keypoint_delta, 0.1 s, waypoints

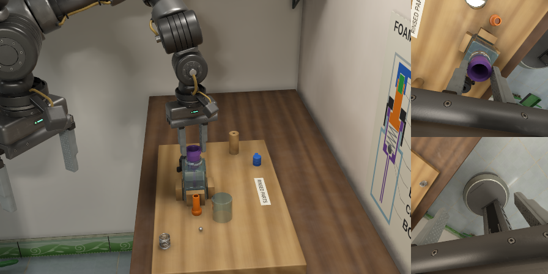R -255 395 607, 0 100 0, -52 0 -85, 110. L -46 574 1013, 0 100 0, -94 0 -33, 38. Base. Camera 738, -1 47 88, 100 3 0

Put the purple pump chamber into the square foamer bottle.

R500500500500500501502500500 L500514500505500501496500498 B500500500
